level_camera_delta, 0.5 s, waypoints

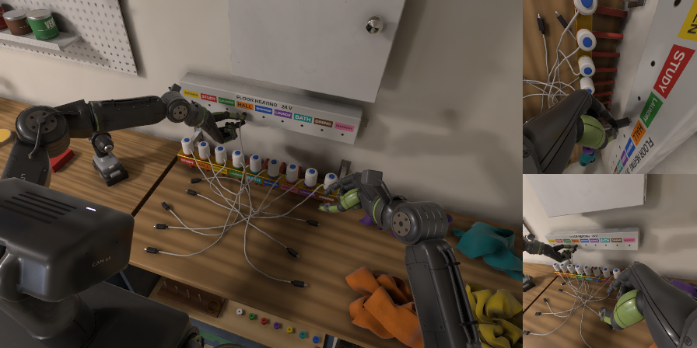R 147 564 474, -68 69 25, 33 -2 94, 15, tips 15 26 124, 15 68 126, 6 43 75, -10 40 66, -22 39 60. L -52 630 831, 90 7 42, 9 -100 -2, 0, tips 14 -37 124, 16 -56 126, 7 -44 71, -10 -40 64, -21 -40 57. Base. Camera 875, 1 72 70, 100 -1 0

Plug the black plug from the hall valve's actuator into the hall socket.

R500500500500500500500t500500500i500500499m500500499r500500500l500500500 L504498515500500500500t502490497i502513495m500500494r500499496l500499496 B500500500
